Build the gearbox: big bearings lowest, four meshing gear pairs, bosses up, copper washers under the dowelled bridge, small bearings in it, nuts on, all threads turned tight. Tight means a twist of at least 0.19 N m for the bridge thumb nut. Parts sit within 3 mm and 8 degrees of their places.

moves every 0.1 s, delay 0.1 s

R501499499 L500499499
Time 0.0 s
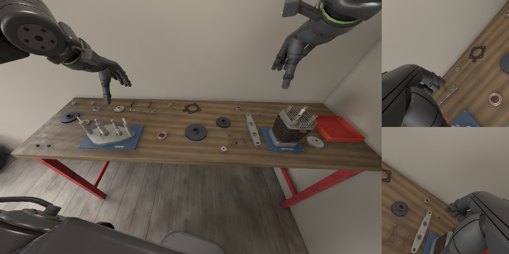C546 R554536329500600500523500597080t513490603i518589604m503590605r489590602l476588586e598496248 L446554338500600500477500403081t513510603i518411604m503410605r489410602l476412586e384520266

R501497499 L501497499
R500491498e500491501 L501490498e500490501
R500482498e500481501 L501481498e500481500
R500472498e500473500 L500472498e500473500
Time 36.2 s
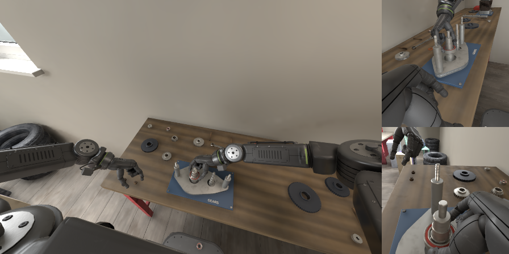C546 R505637312463582456424500565024t513515604i512566605m505537553r491536547l482535543e596567285 L445630301530582451414500448028t512489605i513433606m505464562r491466556l482467550e375554263

R501507499
R501510499
R501512499
R501513499
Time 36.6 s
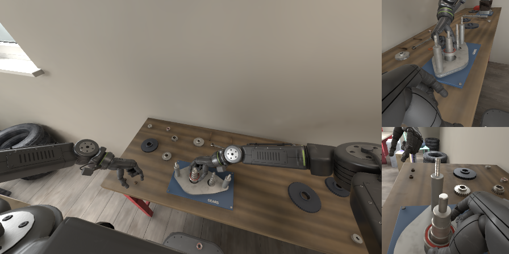C546 R505640312463582456424500565024t513515604i512566605m505537553r491536547l482535543e596569284 L445630301530582451414500448028t512489605i513433606m505464562r491466556l482467550e375554263

R501513499
R501509499
hold
hold
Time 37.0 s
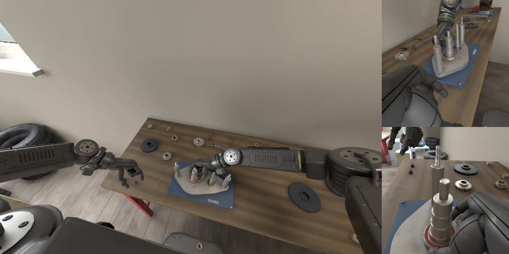C546 R505644312463582456424500565024t513515604i512566605m505537553r491536547l482535543e595573284 L445630301530582451414500448028t512489605i513433606m505464562r491466556l482467550e375554263

hold
R500498499t501521495i503479496
R500497499t500507499i501493499
R500493500t500499500i500501500
R500489500i499501500
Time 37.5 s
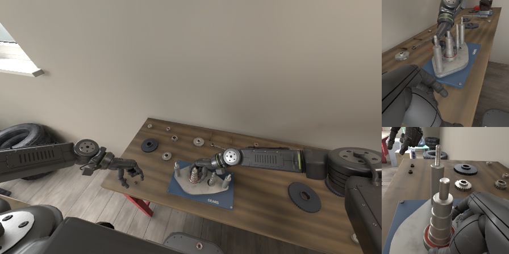C546 R505644312463582456424500565025t512514604i513566605m505537553r491536547l482535543e595573284 L445630301530582451414500448028t512489605i513433606m505464562r491466556l482467550e375554263

R500490500t501499500i500501500
Rt501499500i500502500
Rt500494500i500505500m500500501r500499501l500500501
Rt500503500i500497500m500499510r500497508l501498507
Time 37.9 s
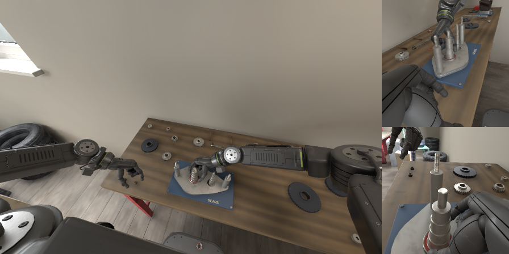C546 R504641312463582457424500565028t513512604i512568605m505537553r491536547l482535543e596571284 L445630301530582451414500448028t512489605i513433606m505464562r491466556l482467550e375554263

Rt500505500i500495500
Rt500505500r500499506
Rt500505500i500495500l500500502
Rt500501500i501498500
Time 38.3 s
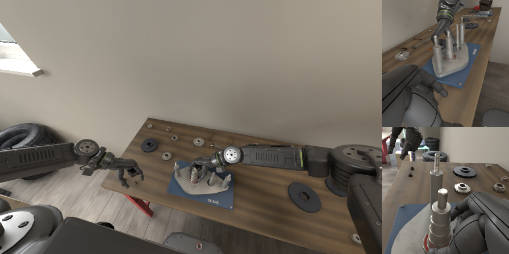C546 R504641312463582456424500565023t513515605i512565605m505536562r491533555l482533549e596571284 L445630301530582451414500448028t512489605i513433606m505464562r491466556l482467550e375554263

Rt500507499i501492499m500500499r500500499
Rt500501500i500498500m500501500r500500501
Rt500506499i500494499m500500499r501500500
R500500499t501515497i501486497m500500498r500500498l500500498
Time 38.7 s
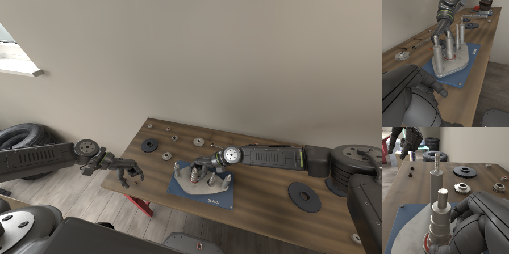C546 R504641312463582456424500565017t513518604i513560605m505537562r491534555l482533550e596571284 L445630301530582451414500448028t512489605i513433606m505464562r491466556l482467550e375554263

R500505499t501518495i502483495m500500497l501500498
R500510499t501516496i502486496
R500514499t500512497i501491498m500500497r500500498l501500498
R500517499t499509498i501494499r500500498
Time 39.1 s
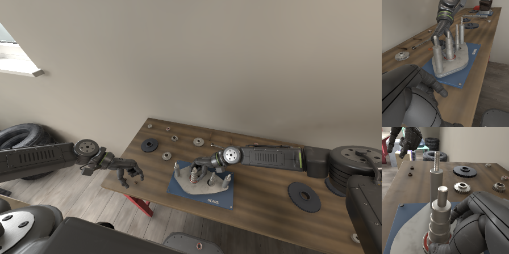C546 R504642313463582457424500565014t514520604i513557604m505537559r492534553l483533548e595572284 L445630301530582451414500448028t512489605i513433606m505464562r491466556l482467550e375554263

R500515499t498506499i500496500m500500497r500500498l500500498
R501516498t497501500i499503501r500500498
Rt496505500i498500501m500501500r500501499l500501499
Rt496509499i499496500
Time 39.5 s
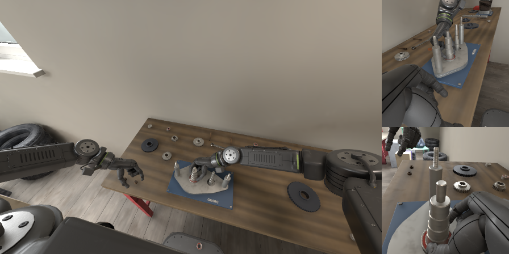C546 R504644314462582457424499565015t518518604i515556604m505537556r492533551l482533546e595574285 L445630302530582451414500448028t512489605i513433606m505464562r491466556l482467550e375554265

Rt496515497i499491498m500500499r500501499l500501499
Rt496517496i499489497m500500498r500501498l500501499
Ri499490498l500501498
Rm500500498r500501498
R500508496t498508499i500495499m500500499r500500499
R500497497t500499500i500499500m500500501r500500501l500500501e500489504
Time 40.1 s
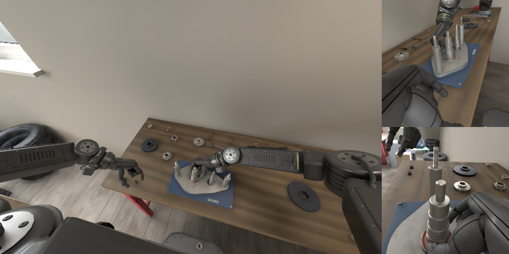C546 R504644314462582457424499565015t518518604i515555604m505537554r492535548l482535544e595575285 L445630302530582451414500448028t512489605i513433606m505464562r491466556l482467550e375554265

R500478497i500501500e503474506
R500455497e506460506
R501435497e510448503
R504429495500501500500t500498500i500502500l500499501e512446498
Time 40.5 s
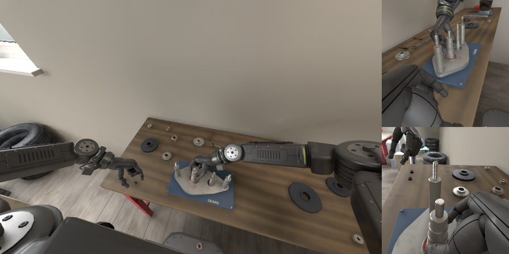C547 R504635312463582457424500565017t518517604i515556604m505537555r492535549l482535545e596568284 L445630301530582451414500449028t512489605i513433606m505464562r491466556l482467550e375554262

R514436490500502500500t498493500i499509501m500499503r500500502l500499502 Le501501500
R530450482500503500500t496493500i498510501m500500504r500500503l500499503
R547469473500504500500i498509501m500500505l501499503
R557485466499505501500t497497500m500500504e549490447
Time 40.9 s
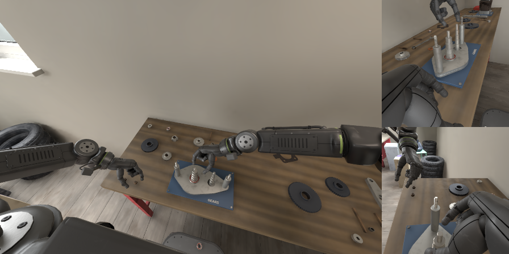C546 R510615309462582458426500567027t516511604i514565605m505537559r492535552l482534547e603550281 L445630301530582451414500449028t512489605i513433606m505464562r491466556l482467550e376554263

R562498463499506501500t498499500i499503500r500500502l501499502e548499440
R563507462499506500500
R563512463499506500500m500500501l500500501
R562515463499507500500r500499501
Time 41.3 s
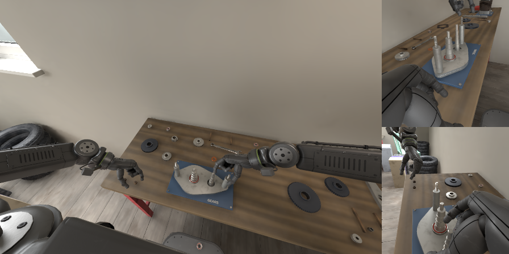C546 R530614298458582461431499573030t513510604i513569605m505537562r492535554l483532549e618548263 L445630301530582451414500448028t512489605i513433606m505464562r491466556l482467550e375554263

R562517463500507500500
R562518463500507499500
R562520463500506499500r500500501
R562521463499506499500
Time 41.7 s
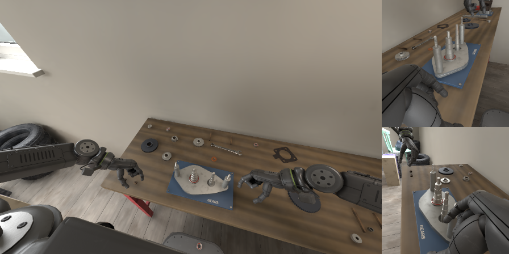C546 R550619287455582465438499578030t513510604i513569605m505537562r492534555l482533550e629554236 L445630301530582451414500448028t512489605i513433606m505464562r491466556l482467550e375554264

R562522464499506500500
R561522464499506500500
R556521467499505500500
R547518471499504499500e491503461
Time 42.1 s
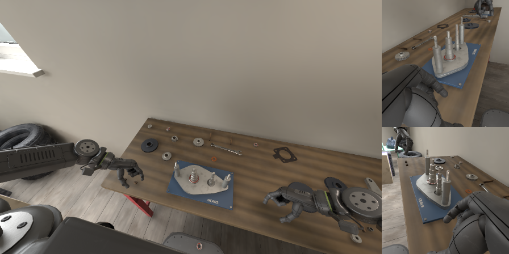C546 R571626276452582468444499583030t513510604i513569605m505537562r492534555l482533550e629557212 L445630301530582451414500448028t512489605i513433606m505464562r491466556l482467550e375554264

R534513479
hold
R508503494
hold
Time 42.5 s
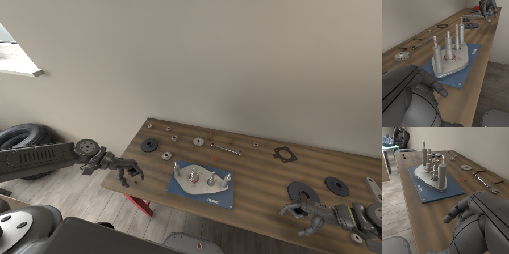C546 R581630269451582469446500584030t513510604i513569605m505537562r492534555l482533550e627557202 L445630301530582451414500449028t512489605i513433606m505464562r491466556l482467550e375554264

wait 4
R499500499
hold
hold
hold
B499500500
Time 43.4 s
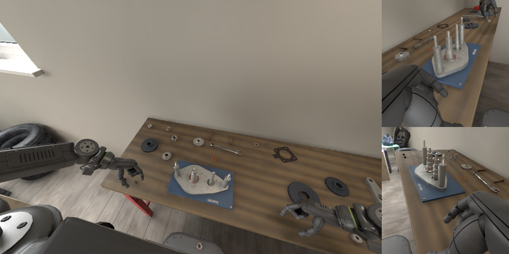C546 R581630269452582469446500584030t513510604i513569605m505537562r492534555l482533550e627557202 L445630301530582451414500448028t512489605i513433606m505464562r491466556l482467550e375554264

B492500500
B479500500
R499499497501500500500 B463500500
B451500500
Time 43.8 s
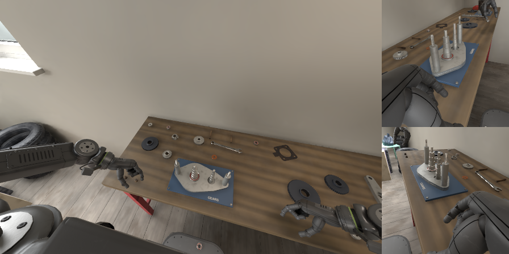C547 R581630268452582468446501584030t513510604i513569605m505537562r492534555l482533550e626557201 L445630300530582450414500449028t512489605i513433606m505464562r491466556l482467550e375554263

B442500500
B438500500
B438500500
B444500500
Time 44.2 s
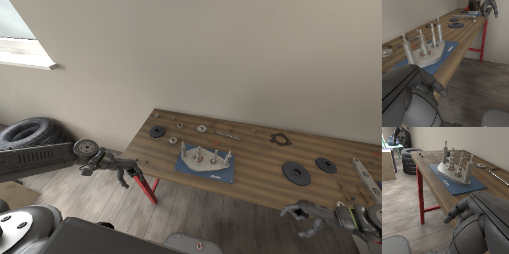C546 R581630269452582470446500584030t513510604i513569605m505537562r492534555l482533550e627557205 L445630301530582451414500448028t512489605i513433606m505464562r491466556l482467550e376554267

B454500500
B467500500
B482500500
L501501504
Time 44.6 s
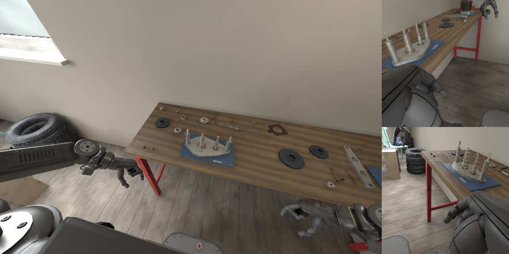C546 R582630270452582470446499584030t513510604i513569605m505537562r492534555l482533550e627558205 L445630302530582451414501448028t512489605i513433606m505464562r491466556l482467550e376554267

hold
hold
hold
hold
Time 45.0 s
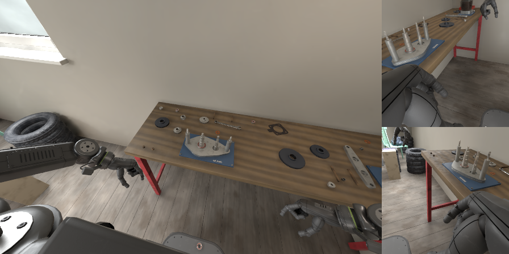C546 R581630269452582469446500584030t513510604i513569605m505537562r492534555l482533550e626557201 L445630301530582451414500448028t512489605i513433606m505464562r491466556l482467550e375554263

hold
hold
hold
hold
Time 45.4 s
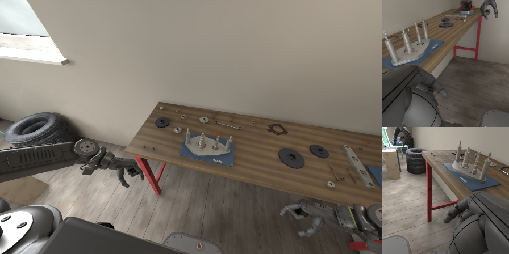C546 R581630269452582469446500584030t513510604i513569605m505537562r492534555l482533550e627557202 L445630302530582451414500448028t512489605i513433606m505464562r491466556l482467550e375554264

R500501499 L500502499
R500505498e500505500 L500505498e500505500
R500509498e500510500 L500509498e500510500
R499514499e500515499 L500513499e500515499
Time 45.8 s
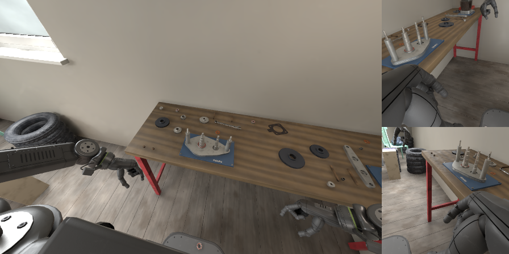C546 R581630269452582469446500584030t513510604i513569605m505537562r492534555l482533550e627557202 L445630301530582451414500448028t512489605i513433606m505464562r491466556l482467550e375554264

R499517500e500519499 L499517500e500518499
R500521500e500523500 L499521499e500522499
R500525499e500526500 L499526499e500526500
R500529499e500528501 L500529499e500529501
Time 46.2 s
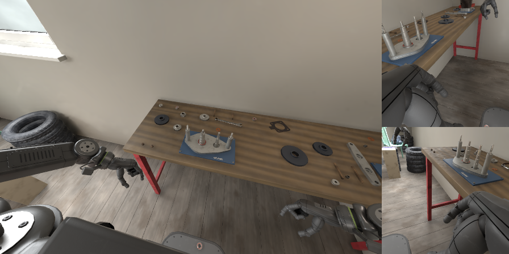C546 R581630269452582469446500584030t513510604i513569605m505537562r492534555l482533550e627556202 L445630301530582451414500448028t512489605i513433606m505464562r491466556l482467550e375553264

R500533499e501529503 L500533499e501530503
R500534499e501529504 L500533499e501530503
R500532499e501528503 L500532499e501529502
R500529499e500528500 L500529499e500529500
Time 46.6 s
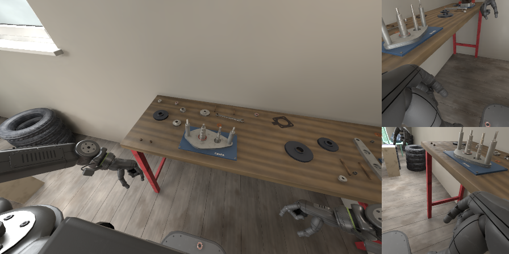C546 R581631269452582469446500584030t513510604i513569605m505537562r492534555l482533550e627556203 L445631301530582451414500449028t512489605i513433606m505464562r491466556l482467550e375553264

R500527499e500528499 L500527499e500528499
R500526499e500528499 L499526499e500528499
R500526499e500528499 L499526499e500528499
R500529499e500529500 L500529499e500529500
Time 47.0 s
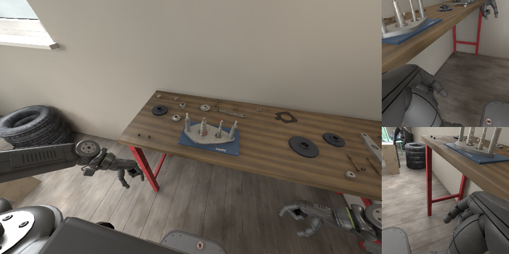C546 R581631269452582469446500584030t513510604i513569605m505537562r492534555l482533550e627556203 L445631301530582451414500448028t512489605i513433606m505464562r491466556l482467550e375553265

R499530499e500530500 L500530499e500530501
R499530499e500530501 L500530499e500530501
R500528499e500529499 L500528500e500529500
R500528499e500529500 L500528500e500529500
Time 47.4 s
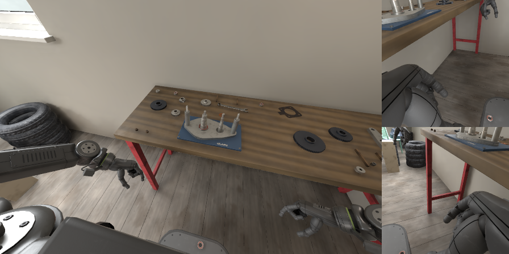C546 R581632269452582469446500584030t513510604i513569605m505537562r492534555l482533550e627556203 L445632301530582451414500449028t512489605i513433606m505464562r491466556l482467550e375553265

R500528499e500529500 L500528499e500529500
R500529500e500529500 L500529499e500529500
R500528499e500529500 L500528499e500529499
R500528499e500529500 L500528499e500529500
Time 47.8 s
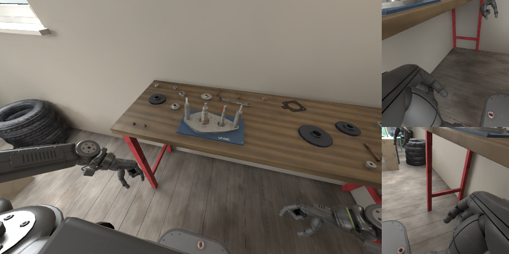C546 R581631269452582469446500584030t513510604i513569605m505537562r492534555l482533550e627556203 L445632301530582451414500448028t512489605i513433606m505464562r491466556l482467550e375553265

R500528499e500529500 L499528499e500529500
R499529499e500530500 L499529499e500529500
R500530500e500530500 L499529500e500529500
R500529499e500530500 L500529500e500529500
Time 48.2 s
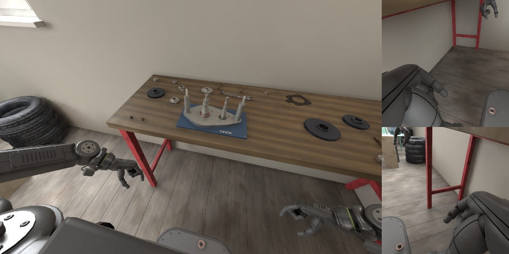C546 R581631269452582469446500584030t513510604i513569605m505537562r492534555l482533550e627556203 L445631301530582451414500449028t512489605i513433606m505464562r491466556l482467550e375553265

R500528500e500529500 L500529499e500529500
R500528499e500529499 L500528499e500529500
R500529499e500529500 L500529499e500529500
R500528499e500529499 L500528499e500529500
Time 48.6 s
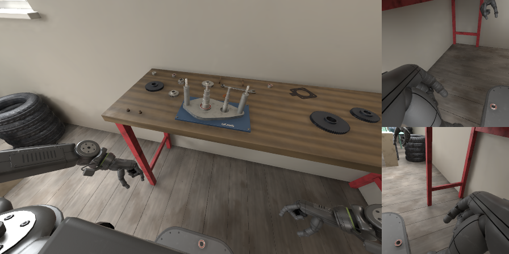C546 R581631269452582469446500584030t513510604i513569605m505537562r492534555l482533550e627556203 L445631301530582451414500449028t512489605i513433606m505464562r491466556l482467550e375553265

R500528500e500529500 L500528499e500529500
R500528500e500529500 L500529500e500529500
R500528500e500529500 L500528500e500529500
R500528499e500529499 L500528500e500529500
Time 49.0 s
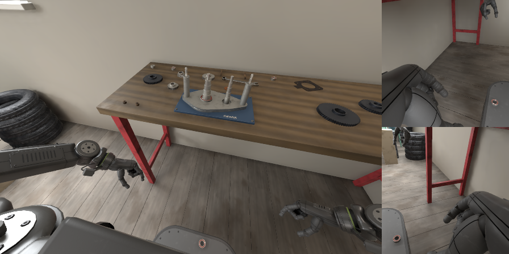C546 R581631269452582469446500584030t513510604i513569605m505537562r492534555l482533550e627556203 L445631301530582451414500448028t512489605i513433606m505464562r491466556l482467550e375553265

R499529499e500529500 L500528499e500529499
R499529499e500529500 L500529499e500529499
R500527499e500529499 L500527499e500529499
R500524499e499529497 L500524500e499528497
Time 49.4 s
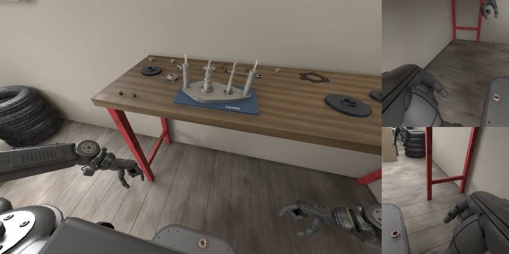C546 R581631269452582469446500584030t513510604i513569605m505537562r492534555l482533550e627556203 L445631301530582451414500448028t512489605i513433606m505464562r491466556l482467550e375553265

R500520499e499526496 L500520499e499524497
R500516500e499521497 L500515499e499519498
R500511500e500514499 L500511499e500511500
L500507500e500506501
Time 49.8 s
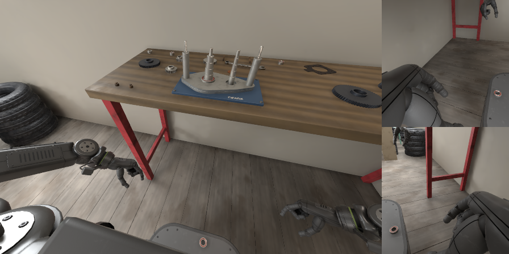C546 R581630269452582469446500584030t513510604i513569605m505537562r492534555l482533550e627557202 L445630301530582451414500449028t512489605i513433606m505464562r491466556l482467550e375553264

R500503499 Le500502501
hold
hold
L508507494
L517514489
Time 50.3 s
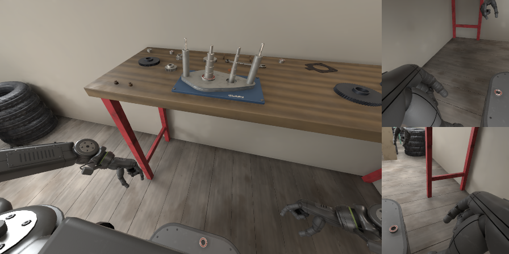C546 R581630269452582469446500584030t513510604i513569605m505537562r492534555l482533550e627557201 L445630301530582451414500448028t512489605i513433606m505464562r491466556l482467550e375554264

L530525481
L539532476
L546537472
L548539471
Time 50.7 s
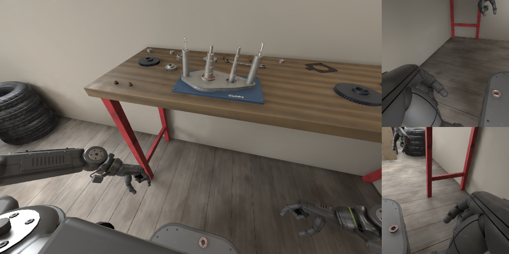C546 R581630269452582469446500584030t513510604i513569605m505537562r492534555l482533550e627557202 L453637297530582451414500449028t512489605i513433606m505464562r491466556l482467550e376557269

L548539470e519531536
L547538471
L542533475
L535528478e526526532
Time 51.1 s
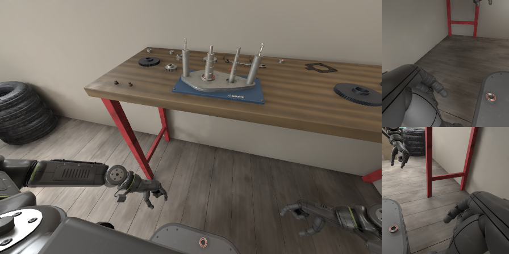C546 R581630269452582469446500584030t513510604i513569605m505537562r492534555l482533550e627557202 L470650287530582450414500449028t512489605i513433606m505464562r491466556l482467550e382568280

L530524481e520531515
L533526480
L539531477
L544537474
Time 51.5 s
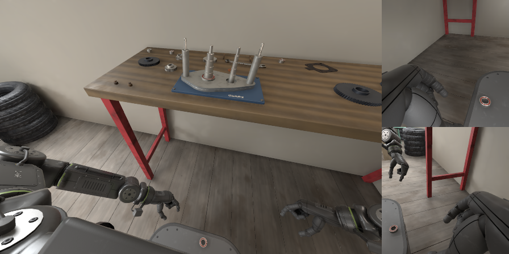C546 R581630269452582469446500584030t513510604i513569605m505537562r492534555l482533550e626557201 L482659280529581450414500449028t512489605i513433606m505464562r491466556l482467550e390579288

L546539473
L547540473
L547540472
L546539473
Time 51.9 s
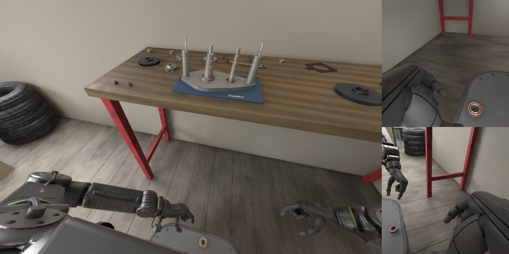C546 R581630269452582469446500584030t513510604i513569605m505537562r492534555l482533550e626557201 L497672271530581450414500449028t512489605i513433606m505464562r491466556l482467550e399600280

L543536474
L532532481
L518527489
L506523496
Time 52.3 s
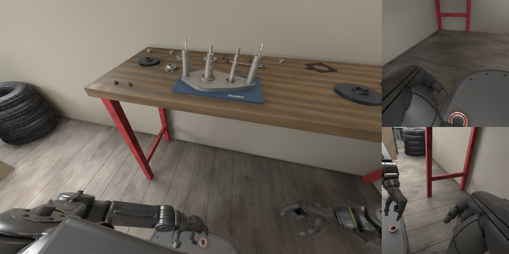C546 R581630269452582469446500584030t513510604i513569605m505537562r492534555l482533550e626557202 L512685262530581450414500449028t512489605i513433606m505464562r491466556l482467550e413615272

L501520499
L500515500
hold
hold
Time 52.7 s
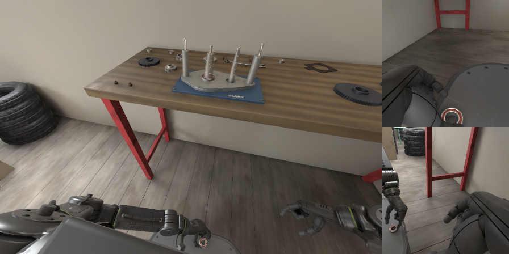C546 R581630269452582469446500584030t513510604i513569605m505537562r492534555l482533550e626557202 L514692261530582451414500449028t512489605i513433606m505464562r491466556l482467550e417618272

hold
L499500500
hold
L499501500
L500505499
L500509499
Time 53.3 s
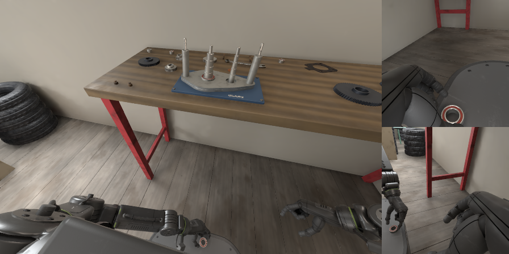C546 R581630269452582469446500584030t513510604i513569605m505537562r492534555l482533550e626557202 L513693261529582451414500449028t512489605i513433606m505464562r491466556l482467550e417618272

L500510499
L500508500
hold
L500502500
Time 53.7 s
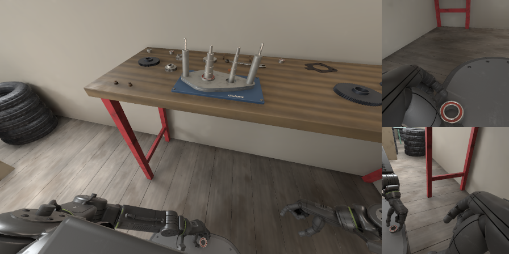C546 R581630269452582469446500584030t513510604i513569605m505537562r492534555l482533550e626557202 L514696261530582451414500449028t512489605i513433606m505464562r491466556l482467550e419619272

hold
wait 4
L498500500
hold
hold
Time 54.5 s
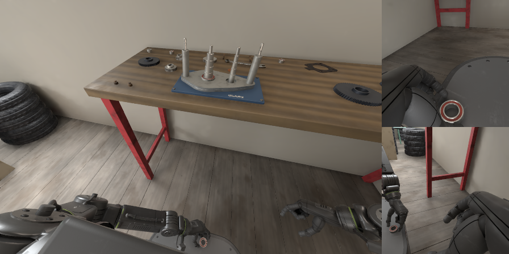C546 R581630269452582469446500584030t513510604i513569605m505537562r492534555l482533550e626557202 L513696261529582451414500449028t512489605i513433606m505464562r491466556l482467550e419619273

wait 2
R499500500
L500501500
R499501500 L500502500
R499501499
R499501499
